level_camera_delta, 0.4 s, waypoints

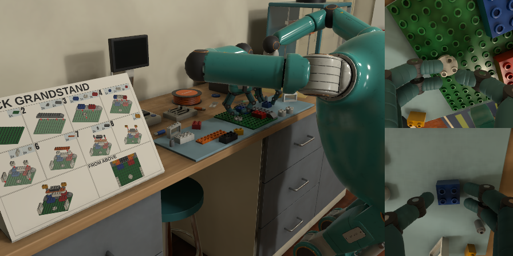R 319 455 1466, 1 100 1, -71 0 70, 39, tips 0 -28 145, 12 27 146, -12 28 146. L 177 458 1290, 0 100 1, 95 0 31, 13, tips 0 16 129, 12 -15 130, -12 -15 131. Base. Camera 494, 0 37 93, 100 0 0

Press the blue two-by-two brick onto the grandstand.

R500507500500500500488t500507500i500493500m500494500 L500499500500500500502t500501500i500499500m500499500 B500500500
